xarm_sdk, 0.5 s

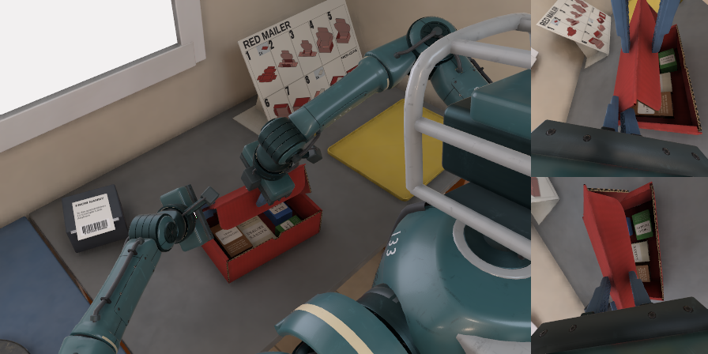R 460 32 161, 40 -3 -92, -91 7 -40, 33. L 508 115 132, 41 -73 -55, -75 8 -66, 6. Base. Camera -74 416 836, 57 -44 -69, -61 -79 -1
right.set_servo_cartesian([459.7, 31.8, 161.4, -156.3, 0.2, -94.6])
right.set_gripper_position(256)
left.set_servo_cartesian([508.2, 115.3, 131.7, -129.7, -30.7, -127.8])
left.set_gripper_position(47)
base.move(0.0, 0.0, 0.0)

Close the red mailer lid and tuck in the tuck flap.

right.set_servo_cartesian([460.0, 30.4, 155.4, -156.9, 0.2, -94.9])
right.set_gripper_position(224)
left.set_servo_cartesian([507.5, 114.3, 134.8, -129.7, -31.7, -127.8])
left.set_gripper_position(186)
base.move(0.0, 0.1, 0.0)
